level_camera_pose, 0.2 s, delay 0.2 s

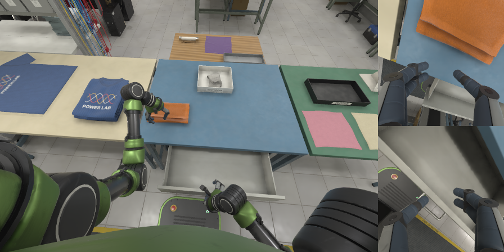R 113 796 109, 4 88 48, 63 -39 67, 48, tips 0 -33 145, 12 32 147, -12 32 146. L -168 685 457, 0 100 -1, 97 0 25, 48, tips 0 33 145, 12 -32 147, -12 -32 146. Base. Camera 1602, 0 86 51, 100 0 0
R528699277504588548563461567048t500500500i500500500m500500500 L458671364500600499597500525048t500500500i500500500m500500500 B500500500

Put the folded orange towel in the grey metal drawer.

R521686302502595530592486536049i500501500 L458671365500600499597501525048
